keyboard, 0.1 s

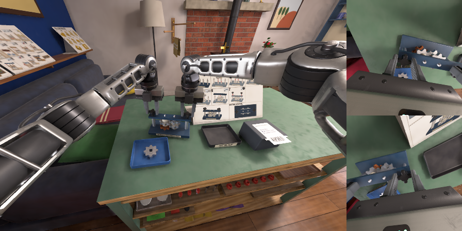R 65 305 427, 0 100 0, 99 0 -13, 35. L -98 306 447, 0 100 0, 99 0 -14, 35. Base. Head -1 36. Camera 415, 0 59 80, 100 0 0

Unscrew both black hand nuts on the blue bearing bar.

R> x11 L> x11
